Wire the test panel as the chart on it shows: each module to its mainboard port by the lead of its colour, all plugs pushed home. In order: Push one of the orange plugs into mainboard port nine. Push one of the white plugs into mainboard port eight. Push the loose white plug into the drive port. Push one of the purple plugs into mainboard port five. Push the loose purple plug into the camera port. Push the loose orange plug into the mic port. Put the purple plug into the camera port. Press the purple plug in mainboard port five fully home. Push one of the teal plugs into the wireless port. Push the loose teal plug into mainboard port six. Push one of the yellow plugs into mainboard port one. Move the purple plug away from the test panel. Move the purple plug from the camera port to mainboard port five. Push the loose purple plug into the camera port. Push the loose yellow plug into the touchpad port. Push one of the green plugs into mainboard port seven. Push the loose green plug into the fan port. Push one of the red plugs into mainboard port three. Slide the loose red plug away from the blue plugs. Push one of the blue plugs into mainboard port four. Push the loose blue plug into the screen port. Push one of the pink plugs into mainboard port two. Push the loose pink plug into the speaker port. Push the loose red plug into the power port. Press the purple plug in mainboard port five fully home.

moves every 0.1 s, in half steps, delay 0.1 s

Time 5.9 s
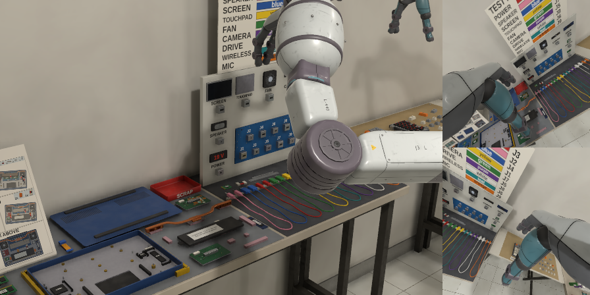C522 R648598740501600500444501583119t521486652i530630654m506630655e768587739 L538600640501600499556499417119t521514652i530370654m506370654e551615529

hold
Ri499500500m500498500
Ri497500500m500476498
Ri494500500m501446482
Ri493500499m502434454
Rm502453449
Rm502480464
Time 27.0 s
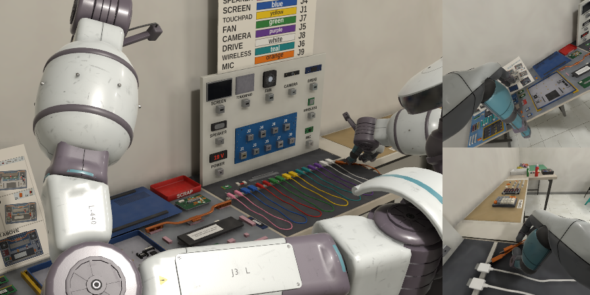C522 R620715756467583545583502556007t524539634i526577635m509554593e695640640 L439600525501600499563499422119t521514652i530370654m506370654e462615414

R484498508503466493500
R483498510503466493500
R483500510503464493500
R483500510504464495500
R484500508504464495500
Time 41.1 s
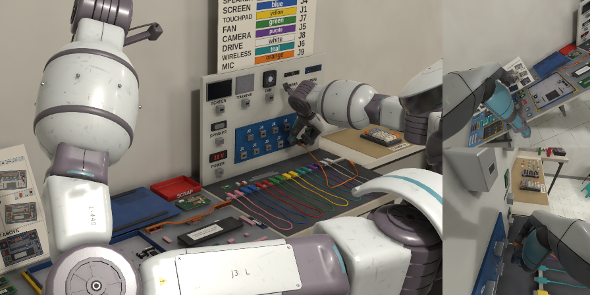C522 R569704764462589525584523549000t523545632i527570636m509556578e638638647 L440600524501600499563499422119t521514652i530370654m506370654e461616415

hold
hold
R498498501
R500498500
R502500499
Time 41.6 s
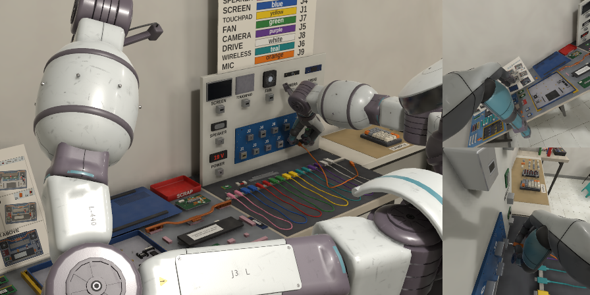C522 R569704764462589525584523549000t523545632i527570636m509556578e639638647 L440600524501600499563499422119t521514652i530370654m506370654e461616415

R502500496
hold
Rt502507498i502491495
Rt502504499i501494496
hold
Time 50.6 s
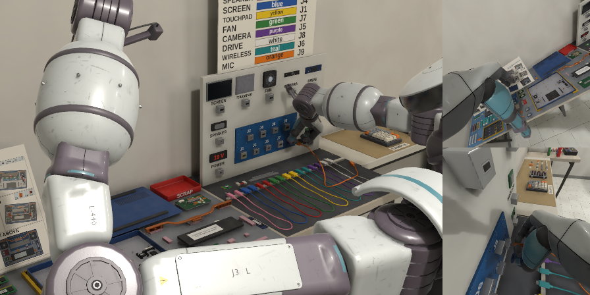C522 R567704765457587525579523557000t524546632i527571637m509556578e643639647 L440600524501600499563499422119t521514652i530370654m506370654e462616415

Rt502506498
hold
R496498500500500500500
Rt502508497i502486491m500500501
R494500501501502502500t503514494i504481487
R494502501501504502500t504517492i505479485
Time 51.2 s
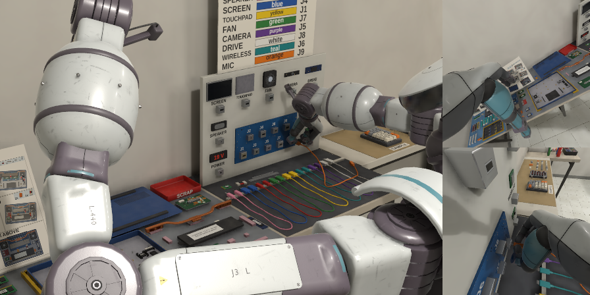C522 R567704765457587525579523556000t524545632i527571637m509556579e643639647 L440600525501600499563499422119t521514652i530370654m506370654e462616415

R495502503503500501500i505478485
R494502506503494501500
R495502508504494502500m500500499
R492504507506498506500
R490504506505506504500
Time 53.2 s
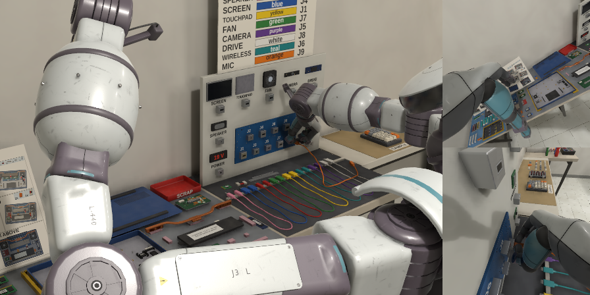C522 R566704767457586527581523555000t523547632i527571638m509556578e639640647 L440600524501600499563499422119t521514652i530370654m506370654e462616415

R499492498t500499500e504488502
R501486495502500499500
R509486488507500496500t500498500i500501499
R514490480514500492500t500494500i499505498m500499502
R514494477517502490500t501493501i499507498m500499507
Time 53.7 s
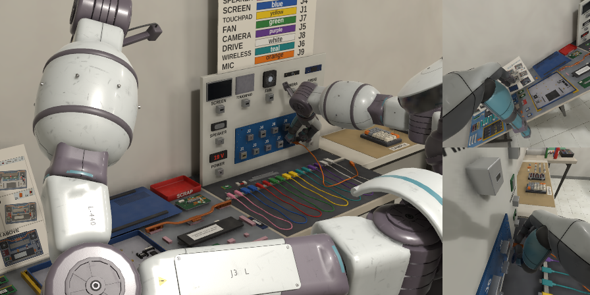C522 R567701765458586530581520555000t523545632i526573638m509556578e643638648 L439600525501600499563499422119t521514652i530370654m506370654e461616415

R515496479519502489500i500504498m500500507
R517494478521502488500t501498501m500500507
R516492476522502489500i500499500m500500507
R512494486515500493500m500499506
Ri500499500m500500504
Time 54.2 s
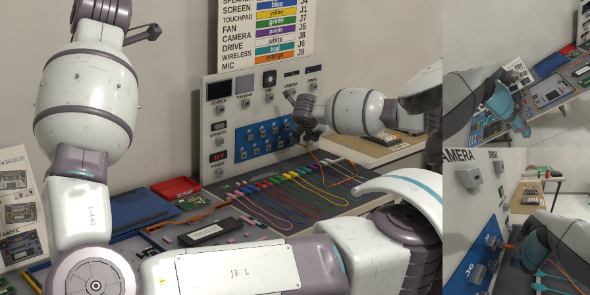C522 R572699759468582548583500556008t524539633i526579635m509555590e656637648 L439600525501600499563499422119t521514652i530370654m506370654e461616415

R500502500m500500502
hold
hold
hold
R514492484499494498500
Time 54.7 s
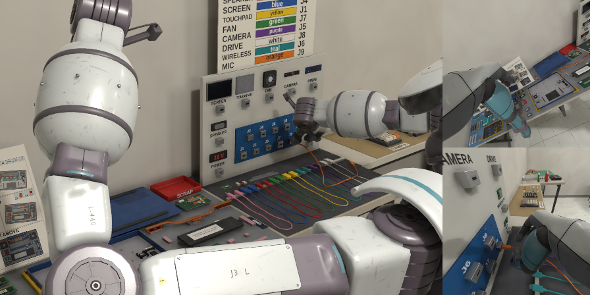C522 R572699759468582548583499556007t524539633i526578635m509554592e656637648 L439600525501600499563499422119t521514652i530370654m506370654e461616415

R530486468499486498500e571482497
R543480455498480501500e598478492
R547478446497478502500t500501500i500498500e607482484
R553476440497474502500t500504500i500495500e619482477
R559476436497470502500e622482470
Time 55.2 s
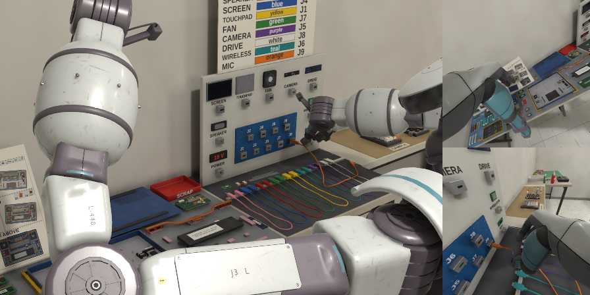C522 R581694748462582542573499568006t524539633i526577635m509554592e681632645 L440600525501600499563499422119t521514652i530370654m506370654e462616415

R568480435497468502500t500504500i500495500e628486460
R575482443497468502500i500495500e624488453
R584508465496468500500t500503500i500495500e613494450
R581528495497466502500t500503500i500495500e593500453
R561554519497468502500t500503500i500495500e554508470
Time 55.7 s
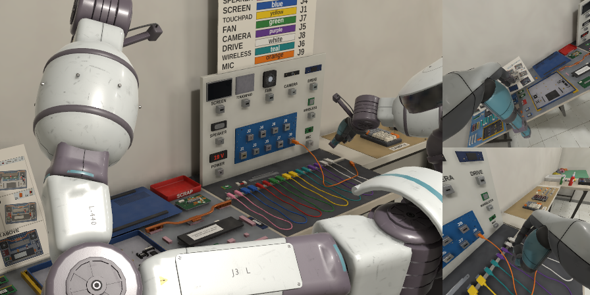C522 R598692734453583529554501584000t524544633i527570636m509554592e707630636 L440600524501600499563499422119t521514652i530370654m506370654e462616414

R536574532497470502500t500504500e521512488
R513580529497472502500t500504500e497514502
R500574523497476502500t500504500
R493560519499480503500t501500500i500498499
R494550518501484502500t501501499i501497498m500500498
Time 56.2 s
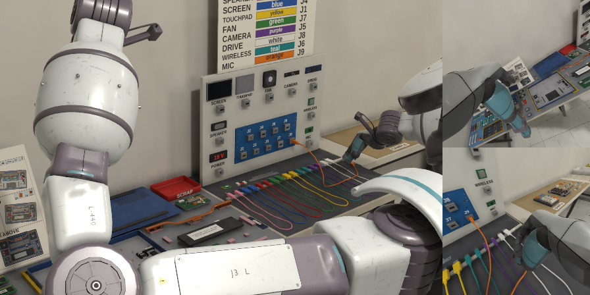C522 R606710740446583512529505596000t524549633i528566636m509554592e711633634 L439600525501600499563499422119t521514652i530370654m506370654e461616415

R492528529500490500500m500500496
R488508542m500500497
R485498549t500498500i499503500
R486496550t500491500i498511500m500500502e456500520
R488494549t500487502i498516500m500500503e454500521
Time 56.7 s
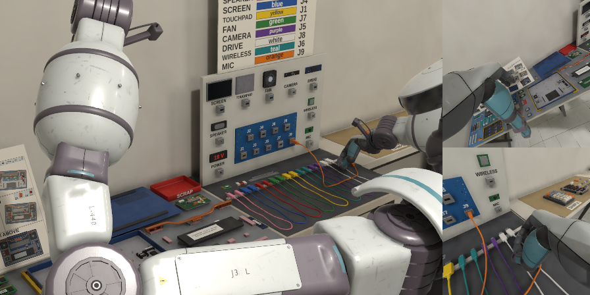C522 R603716750445583507521505598000t524547633i528567635m509554589e700636639 L439600525501600499563499422119t521514652i530370654m506370654e462616415

R489492547t500489501e458500516
R494494529t500494500m500500502
hold
hold
R500500500
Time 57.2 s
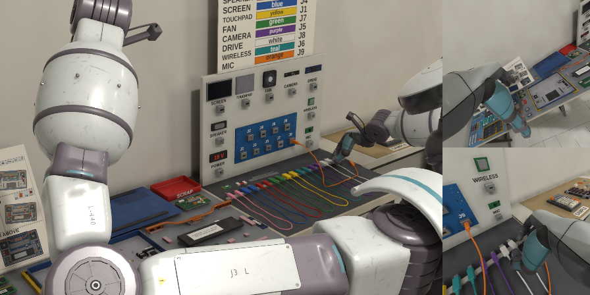C522 R601715758445583507521505598013t524535634i526581635m509554593e694636641 L439600525501600499563499422119t521514652i530370654m506370654e461616415

R497502502
R487506510501500502500
R480510517
R485512514501500502500
R492512507
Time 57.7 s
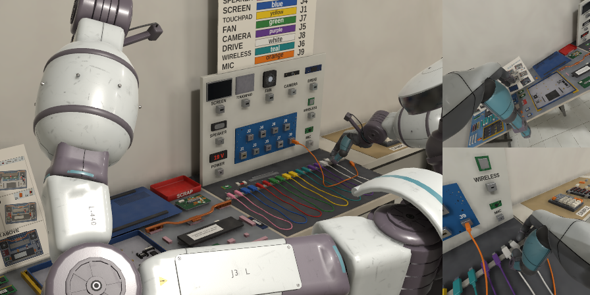C522 R598717760444582508521505598013t524535633i526581635m509554593e690638642 L439600524501600499563499423119t521514652i530370654m506370654e462616415

R499510503
R501506502
R505504509
R507502515
R501500513
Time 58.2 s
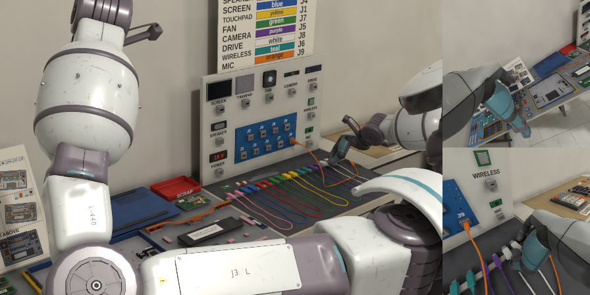C522 R598719762444582508521504598013t524535633i526581635m509554593e688639643 L439600524501600499563499422119t521514652i530370654m506370654e462616415

R494500509502502499500
R501500513502506499500
R515500521503508501500
R523500523503506501500
R524500520502506499500e493496504
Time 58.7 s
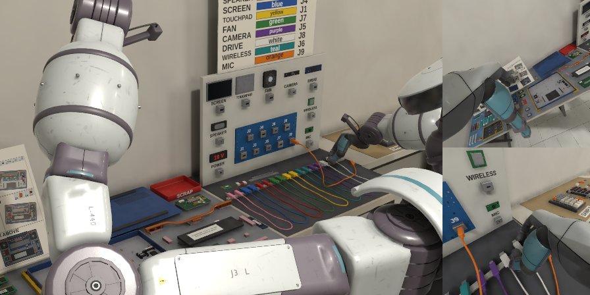C522 R600718766444582512525503597013t524535633i526581635m509554593e686640643 L439600524501600499563499422119t521514652i530370654m506370654e462616415

R522498522502508499500
R522498522504508500500
R521502520503506498500
R519500519503506498500
R508498509503508501500
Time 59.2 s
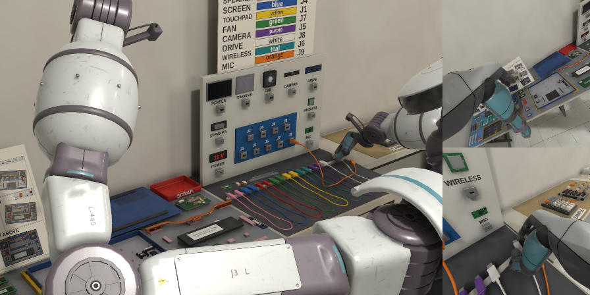C522 R605718772445582516530501595013t524535633i526582635m509554593e685640644 L439600524501600499563499422119t521514652i530370654m506370654e462616415

R496494498503508501500
R487488487
R480486479
R475492471498500501500
R471500464496500500500e509492499
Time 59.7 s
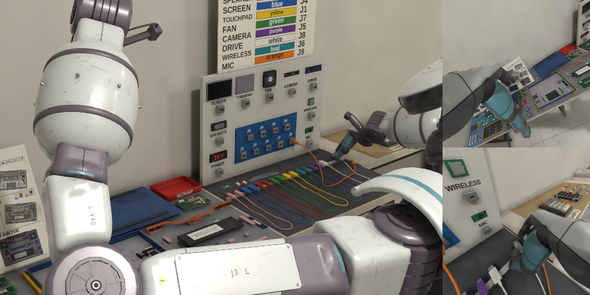C522 R604716770446582520534499594013t524535633i526582635m509554593e688639643 L439600524501600499563499422119t521514652i530370654m506370654e462616415

R464504456496498500500e509492499
R458504450494498501500e511492495
R462502453494500501500e508496498
R470500462496500500500e504498500
R482506478e502500499
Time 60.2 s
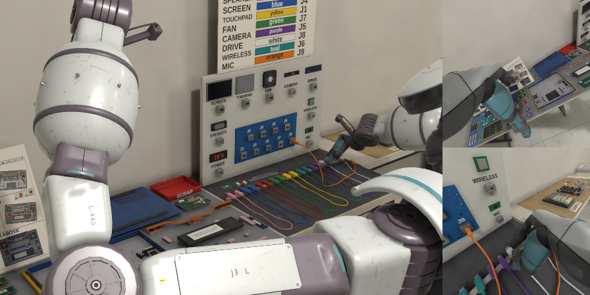C522 R595716758445582517534503594013t524535633i526582635m509554593e690638643 L439600525501600499563499422119t521514652i530370654m506370654e462616415

R492510495
R498510501
R501508502
R507504508
R508500514500502500500
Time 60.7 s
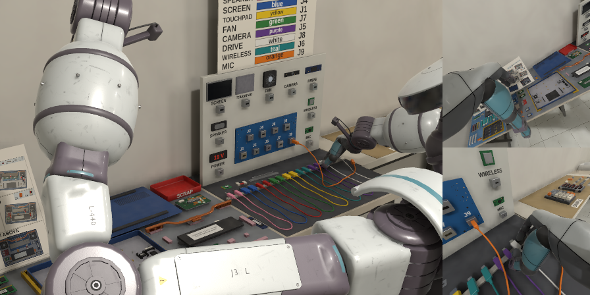C522 R593718756446582516534504594013t524535633i526582635m509554593e689638643 L439600525501600499563499422119t521514652i530370654m506370654e462616415

R503500512500510500500
R494500506500516500500
R500500504502520499500
R511500503503522498500
R518500503502522499500
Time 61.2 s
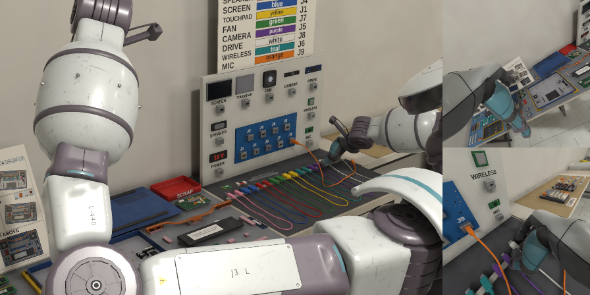C522 R593718759448582522544504590013t524535633i526582635m509554593e687639643 L439600525501600499563499422119t521514652i530370654m506370654e462616415

R521500504502522499500
R518500503502522499500e494496501
R514502501502520499500
R514500501501520497500
R516500500501522497500
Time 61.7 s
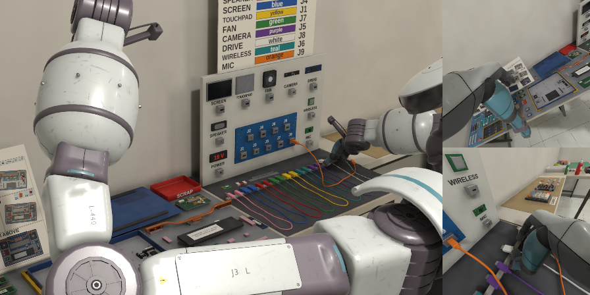C522 R599718760455582535562501578013t524535633i526581635m509554593e686640643 L439600524501600499563499422119t521514652i530370654m506370654e462616415

R509500499502522499500
R501502497502522499500
R497502495501522497500
R496500493501520497500
R498500497502512499500
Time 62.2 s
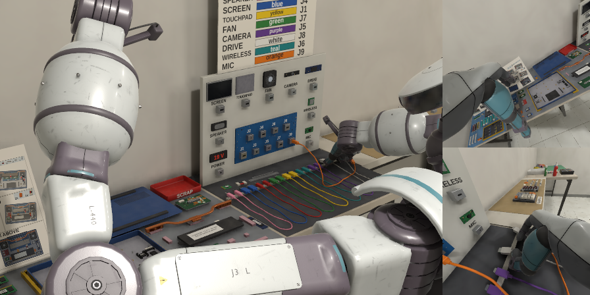C522 R601718760463582544576500565013t524535633i526581635m509554593e682641644 L440600525501600499563499422119t521514652i530370654m506370654e462616415

hold
hold
hold
R499492498t500499500i500501500
R497486499e501486502
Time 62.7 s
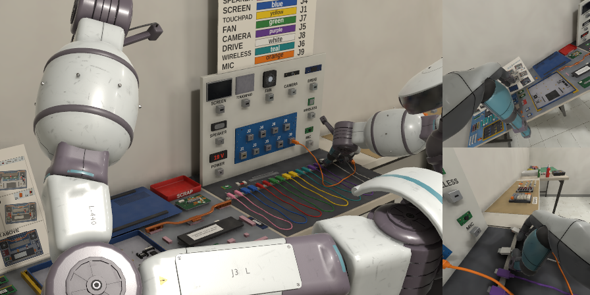C522 R601718759466582546579499561013t524535633i526581635m509554593e680641645 L440600525501600499563499422119t521514652i530370654m506370654e462616415

R497490502500492500500
R495496503497484499500
R498500504497478499500
R493500504498472501500
R493502504498468501500
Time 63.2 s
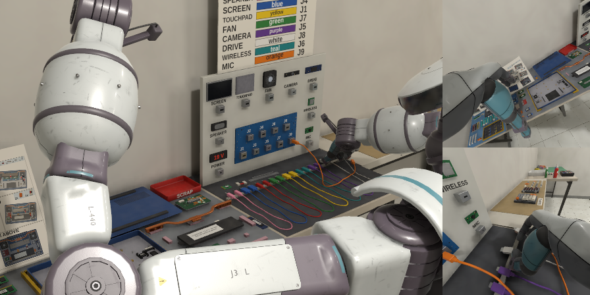C522 R599716760460583540571500571014t524534633i526582635m509554593e684639644 L439600525501600499563499422119t521514652i530370654m506370654e461616415

R491500505498466501500
R490500506497464502500
R490500506497464502500e512490497
R490500506498464501500
R490500506498464501500
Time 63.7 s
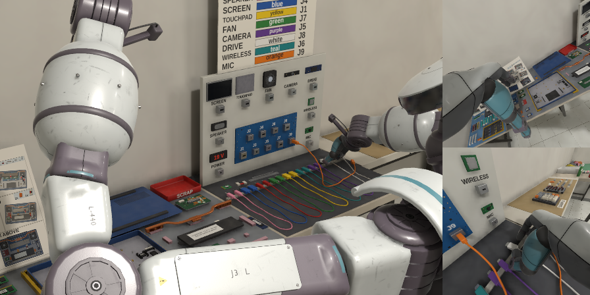C522 R596717760450583525547502588014t524534633i526582635m509554593e687639643 L439600525501600499563499422119t521514652i530370654m506370654e462616415

R491502505497466502500
R491498505498470504500
R491498505499476503500
R494500506501480502500
R496508505
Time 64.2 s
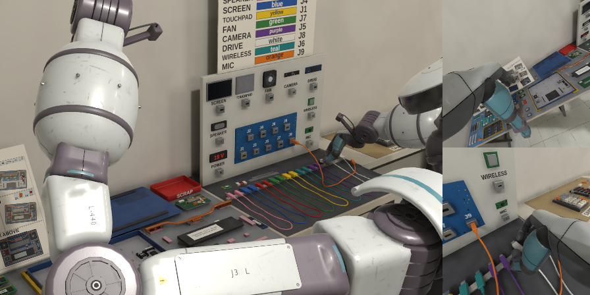C522 R593717761445583506518504598014t524534633i526582635m509554593e686639644 L439600525501600499563499422119t521514652i530370654m506370654e462616415

R499516503
R500516500498500501500
R500510500e494496501
Re495496503
hold
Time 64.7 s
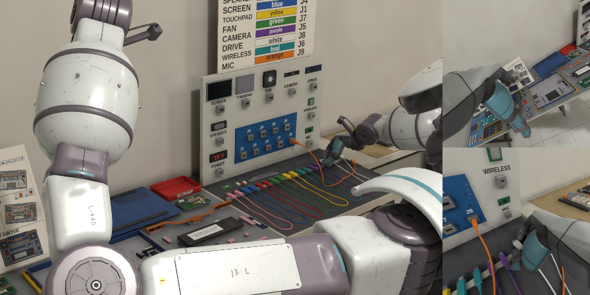C522 R593720761444583504515505599014t525534633i526582635m509554593e684640644 L439600525501600499563499422119t521514652i530370654m506370654e462616415

hold
Rt499502500i500498500
Rt499505500i500495500
hold
Ri501495500
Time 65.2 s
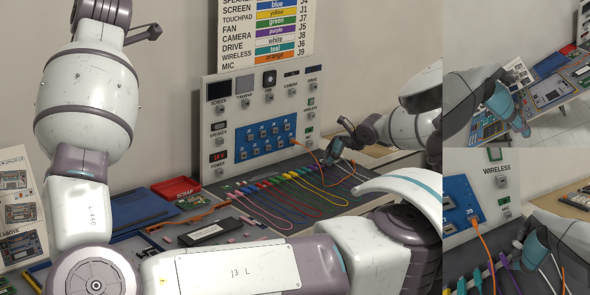C522 R593720761444583504515505599011t525536633i526580635m509554593e684640644 L439600524501600499563499422119t521514652i530370654m506370654e462616415

Ri501495500
Rt500498501i500499500
Rt501503498i501494497m500500498
Rt501511495i502488493m500499496
Rt501517491i503483490
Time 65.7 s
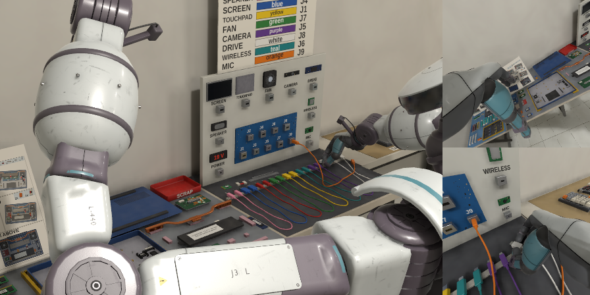C522 R593720761444583504515505599006t525538633i527575635m509554592e684640644 L439600524501600499563499422119t521514652i530370654m506370654e462616415

Rt501515494i502486493m500500496
Rt501512496i502489496m500500496
R500500500t501507498i501492498m500500496
Rt501508497i502492496m500500496
Rm500500496
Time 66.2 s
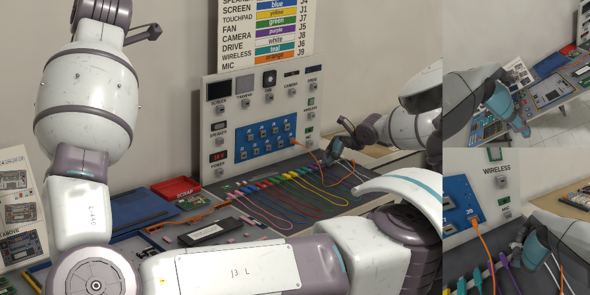C522 R593720761444583504515505599003t524540633i527573635m509554586e684640644 L439600524501600499563499422119t521514652i530370654m506370654e462616415

Rm500500496
Rt501510496i501490495m500500497
Rt501507497i501493496m500501497
Rt501506497i501493497
R500500500t501505498i501495497m500502498
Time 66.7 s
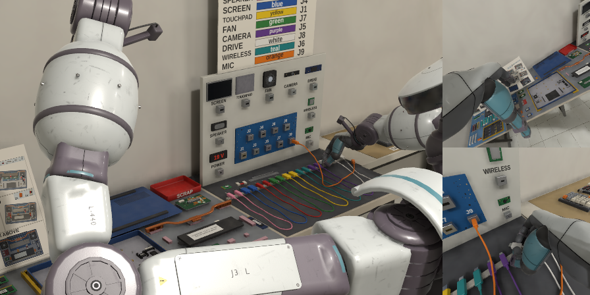C522 R593720761444583504515505599003t524540633i527573635m509555579e684640644 L439600524501600499563499422119t521514652i530370654m506370654e462616415

R500496500
R500490500t500504499i500496498
R501484497t500503499
R505482492i501497499
R510478489
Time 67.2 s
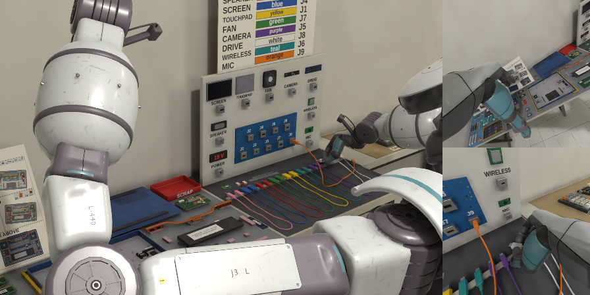C522 R593718761444583504515505599004t524540633i527573635m509556578e685639644 L439600525501600499563499422119t521514652i530370654m506370654e462616415

R516468483502506499500
R517458478500510500500t501504499i500495499
R520450471500514500500
R521444466500516500500t501505498i501495498e549474484
R524436462500518500500t501505498e551468481
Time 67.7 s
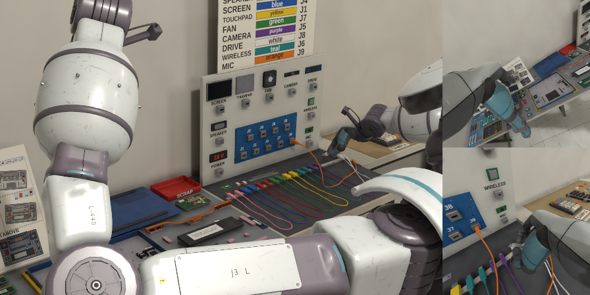C522 R597708756445583509522504597004t524540633i527572636m509556578e695634641 L439600525501600499563499422119t521514652i530370654m506370654e462616415

R525432457500520500500t501506498i501495497
R523428449500522500500t501507498i501494497
R510430440500524500500t501508497i501493496
R485440432500524500500t501509496
R456456435500524500500t501510496i501492496e490488506
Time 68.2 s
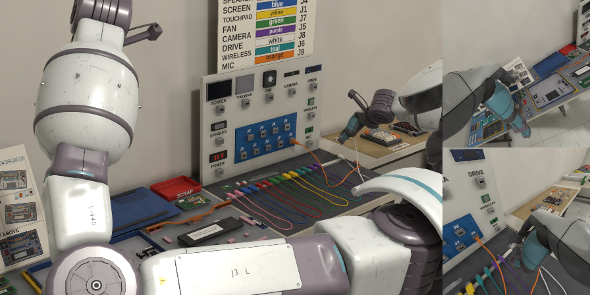C522 R603688742448582523544503590004t524540633i527572636m509556578e710627635 L440600524501600499563499422119t521514652i530370654m506370654e462616415

R427482460500526500500e447490528 Le500500496
R408502490500526500500e407496543
R405516525499524498500i502491495e384502547
R416524546499524498500e380508542
R429522557500524500500e381512535
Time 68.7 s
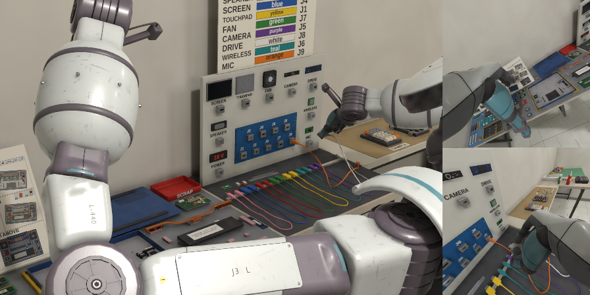C522 R583685739454581536564502577004t524540633i527572636m509556578e687627644 L439600524501600499563499423119t521514652i530370654m506370654e462616415

R438514559500522500500e383510527
R445512557502520499500e394510518
R453516550502518499500e402512512
R459512544503516501500e414512508
R466504537503514501500e425506503
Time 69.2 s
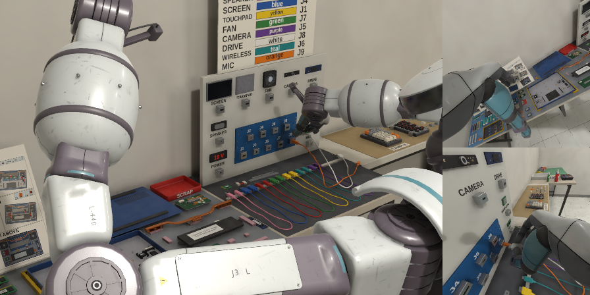C522 R568689754461581544577502564004t524540633i527572636m509556578e659630649 L439600524501600499563499422119t521514652i530370654m506370654e462616415

R484504519
hold
Rt502508497i501493496
Rt502505497i500495497
Rt502504498i500496498
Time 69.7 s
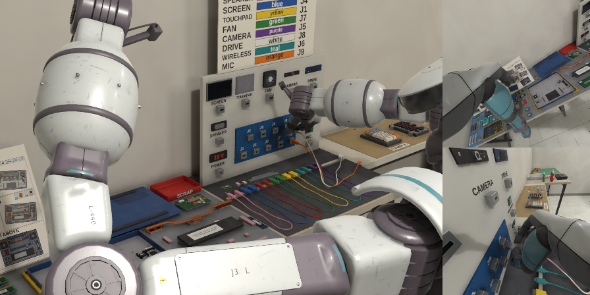C522 R565690758463581546580502560004t524540633i527572636m509556578e654630649 L439600524501600499563499422119t521514652i530370654m506370654e462615414

R498500501503500501500
R498496501509500506500m500500501
R498494501516500511500
R498492501519502512500
R497492502517500513500
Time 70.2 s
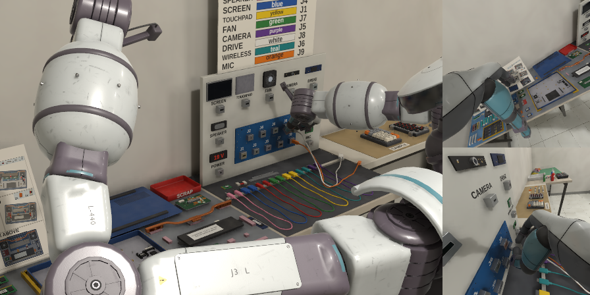C522 R564689758460576552580501560004t525540633i527572636m509556579e657631648 L439600524501600499563499422119t521514652i530370654m506370654e462615414

R493494504510500508500
R494500506504500502500
R496500505
R499502503
hold
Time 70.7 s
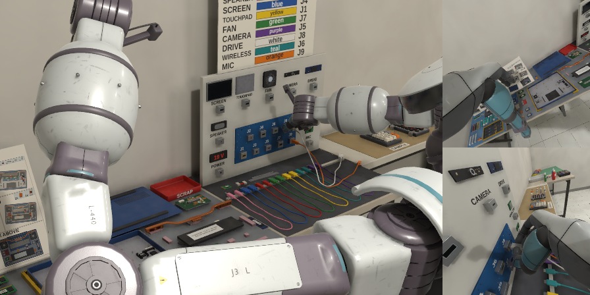C522 R563687760456569558580501560004t525540633i527572636m509556579e658633648 L439600524501600499563499422119t521514652i530370654m506370654e462615414

R501502502
R502504503
hold
R501502502t500505498
R501502502
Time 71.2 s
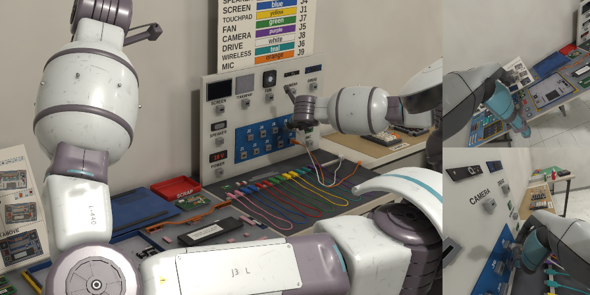C522 R563688760456569558580501560004t525540633i527572636m509556579e658633648 L439600524501600499563499422119t521514652i530370654m506370654e462615414

R502504503t500504499
hold
R501504502
Rt501504498
R501504502
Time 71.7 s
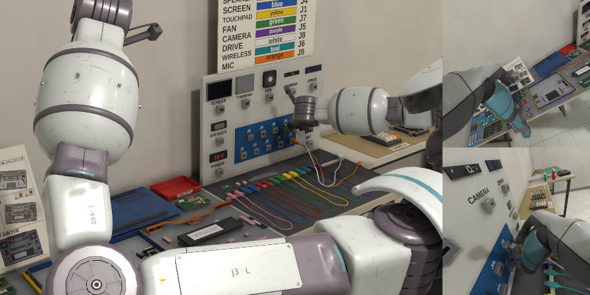C522 R564689760456569558580501560004t524540633i527572636m509556579e658634648 L439600524501600499563499422119t521514652i530370654m506370654e462615414

hold
R498498501
R498496501
R496496500
R495498499t501505499i501495498
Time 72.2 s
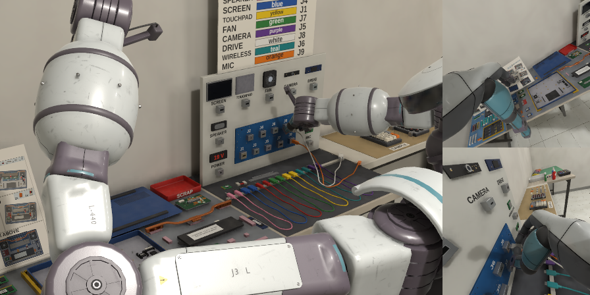C522 R564689761456569558580501560004t524540633i527572636m509556579e658634648 L439600524501600499563499422119t521514652i530370654m506370654e462615414

R494500501
hold
Rt501506498i501494497
Rt501507497i501493496
Rt501506498i501494497
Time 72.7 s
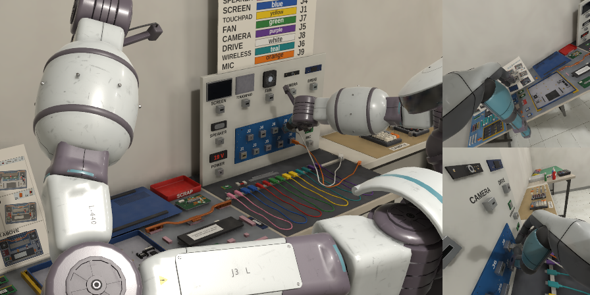C522 R563689761456569558580501560004t524540634i527572636m509556579e657634648 L439600524501600499563499422119t521514652i530370654m506370654e462615414

Rt501507497i501493496
R499500503t501510496i502490495
R498500504496502498500t502515493i503485492m500499501
R495500503493502497500t503521489i504481488e480490502
R495500503495502499500
